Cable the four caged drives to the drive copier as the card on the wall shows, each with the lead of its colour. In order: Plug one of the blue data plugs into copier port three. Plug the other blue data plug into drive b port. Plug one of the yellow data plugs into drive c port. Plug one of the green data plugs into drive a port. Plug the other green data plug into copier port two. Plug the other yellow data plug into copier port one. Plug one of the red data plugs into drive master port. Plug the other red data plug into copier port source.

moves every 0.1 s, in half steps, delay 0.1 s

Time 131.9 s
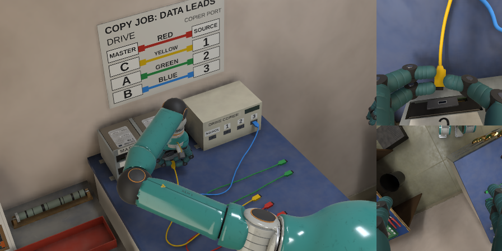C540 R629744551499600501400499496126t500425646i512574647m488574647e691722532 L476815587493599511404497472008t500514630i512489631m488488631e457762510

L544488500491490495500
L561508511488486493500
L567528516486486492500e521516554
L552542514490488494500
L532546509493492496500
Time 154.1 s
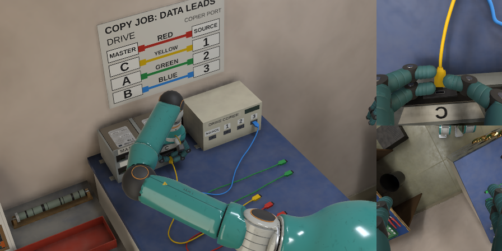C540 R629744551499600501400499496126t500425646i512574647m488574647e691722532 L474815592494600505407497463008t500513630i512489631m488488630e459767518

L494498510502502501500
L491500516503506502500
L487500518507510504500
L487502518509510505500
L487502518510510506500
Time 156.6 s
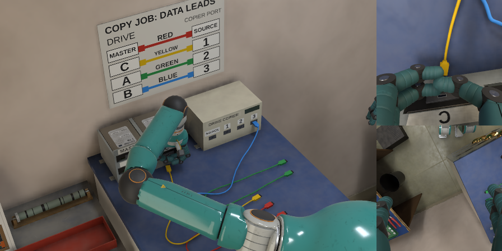C540 R629744551499600501400500496126t500425646i512574647m488574647e691723533 L475815590491599511404494472000t500502625i512497630m488497629e457766513

hold
hold
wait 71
L494504499498496496500t500493497
L489506496497492494500t500500499i500502497m500501498
L487508495496490491500t500512504i500490500m500490501
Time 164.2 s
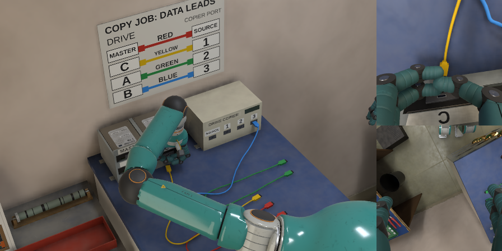C540 R629744551499600501400499496126t500425646i512574647m488574647e691723533 L475815590492599511404495471000t500501625i512497630m488497629e457766513

L489508496498490492500t500519505i500487500m500484502
L495504497499494495500t500516505
L498502499t500512502i500488501m500489501
hold
Lm500497500
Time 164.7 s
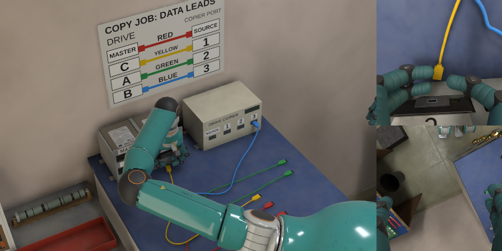C540 R629744551499600501400499496126t500425646i512574647m488574647e691723533 L473817589497600508406500465019t500519630i512484630m488482631e457766512

hold
hold
L500516507502498501500t500498500
L502530513t500495499i500502499m500502499
L502534513502498501500t500498500i500502500m500502500
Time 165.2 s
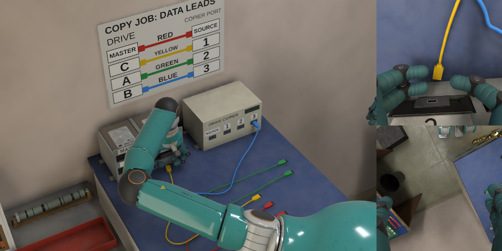C540 R629744551499600501400499496126t500425646i512574647m488574647e691723533 L473818590496600509407500464025t500522630i512479631m488479631e457766512

L500526507t500498499i500502499m500502499
L498520503t500497498i500503499m500503499
L497514501t500502500i500500501m500500501
L500508500t500501500i500501500m500501500
Lt500502502i500499502m500500501
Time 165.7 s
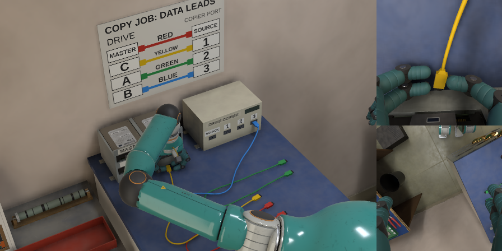C540 R629744551499600501400499496126t500425646i512574647m488574647e691723533 L473824592496599510407500463018t500517628i512482629m488482630e457769514

hold
hold
Lt500496500i500502502m500504500
Lt500495500i500503501m500505500
Li500504501m500505500
L498506499500500500500t500496500i500504501m500505500
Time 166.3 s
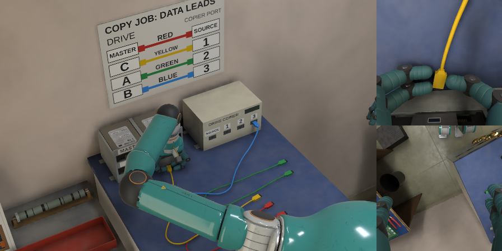C540 R629744551499600501400499496126t500425646i512574647m488574647e691723533 L473824592496599510407500463014t500516629i512484629m488485631e457769514

Lt500502500i500503501m500500499
Li500503501m500499499
Li500504501
hold
Li500503501
